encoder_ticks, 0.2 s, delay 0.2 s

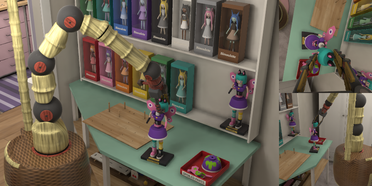R joints 20 -1 27 106 44 40 -4, 581 -64 1114, 39 34 -85, 64 57 52, 59. Torso joints 254. Base. Camera -323 -1654 2064, 40 81 -44, 90 -44 -1
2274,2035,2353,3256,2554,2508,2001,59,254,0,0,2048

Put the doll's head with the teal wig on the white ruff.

2231,1988,2356,3309,2587,2445,2076,55,258,0,0,2048
